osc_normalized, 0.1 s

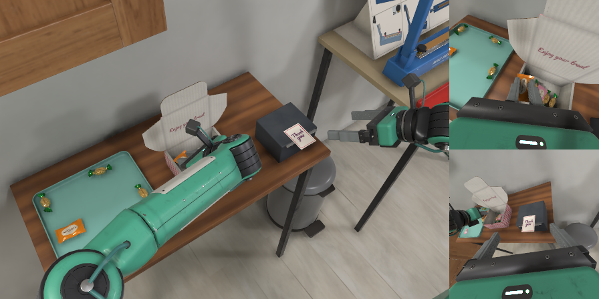R 508 -280 979, 78 34 -53, 22 -93 -28, 110. L 685 42 896, 70 22 -68, 27 -96 -4, 19. Base. Camera 206 261 1651, 48 -33 -81, -56 -83 0

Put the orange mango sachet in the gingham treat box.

[0.000, 0.000, 0.000, 0.000, 0.000, 0.000, -1.00, 0.015, -0.093, -0.022, -0.002, 0.028, -0.123, 0.66, 0.000, 0.000, 0.000]
